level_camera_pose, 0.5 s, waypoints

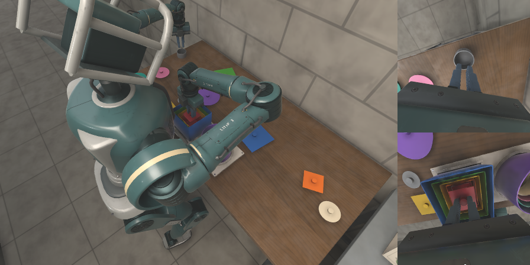R -47 701 582, 0 100 0, 63 0 -78, 17. L -119 735 1116, 0 100 0, 99 0 15, 13. Base. Camera 811, -2 83 56, 100 2 0
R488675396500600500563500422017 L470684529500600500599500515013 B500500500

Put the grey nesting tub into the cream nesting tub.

R488677396500600500563500422012 L470685529500600500599500515013
